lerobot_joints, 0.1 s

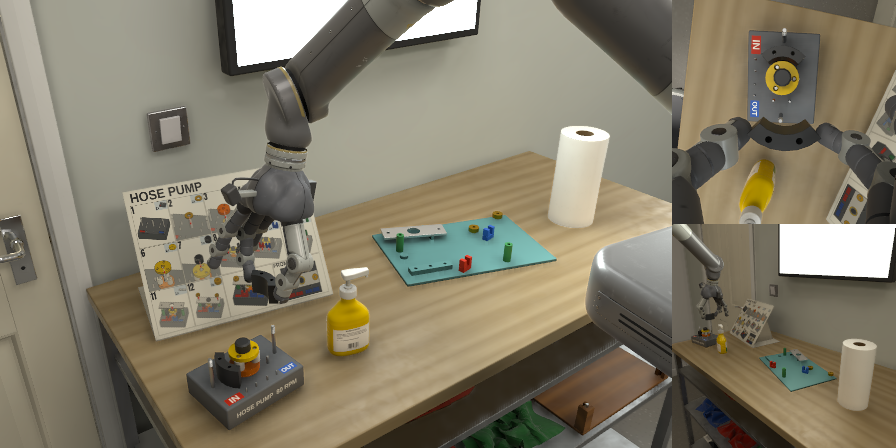R joints -62 45 -30 93 32 59 -25, 487 456 1016, -9 25 -96, 96 29 -1, 56, tips 0 -41 176, 30 95 177, 0 39 178, -30 95 176. Torso joints 876. Base. Camera -308 716 1535, 80 -38 -46, -44 -90 -1
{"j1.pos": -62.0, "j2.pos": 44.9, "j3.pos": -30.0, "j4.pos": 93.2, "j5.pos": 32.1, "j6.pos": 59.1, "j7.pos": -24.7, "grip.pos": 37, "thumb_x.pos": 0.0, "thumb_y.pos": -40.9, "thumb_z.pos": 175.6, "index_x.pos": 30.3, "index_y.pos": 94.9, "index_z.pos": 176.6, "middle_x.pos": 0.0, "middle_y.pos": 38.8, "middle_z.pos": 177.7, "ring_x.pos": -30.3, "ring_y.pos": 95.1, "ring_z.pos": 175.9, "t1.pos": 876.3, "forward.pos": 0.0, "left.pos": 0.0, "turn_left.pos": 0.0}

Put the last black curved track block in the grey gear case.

{"j1.pos": -62.1, "j2.pos": 49.5, "j3.pos": -28.0, "j4.pos": 92.6, "j5.pos": 37.5, "j6.pos": 54.5, "j7.pos": -25.5, "grip.pos": 27, "thumb_x.pos": 0.0, "thumb_y.pos": -15.9, "thumb_z.pos": 168.8, "index_x.pos": 30.3, "index_y.pos": 94.8, "index_z.pos": 176.6, "middle_x.pos": 0.0, "middle_y.pos": 2.7, "middle_z.pos": 165.8, "ring_x.pos": -30.3, "ring_y.pos": 94.7, "ring_z.pos": 176.1, "t1.pos": 877.5, "forward.pos": 0.0, "left.pos": 0.0, "turn_left.pos": 0.0}
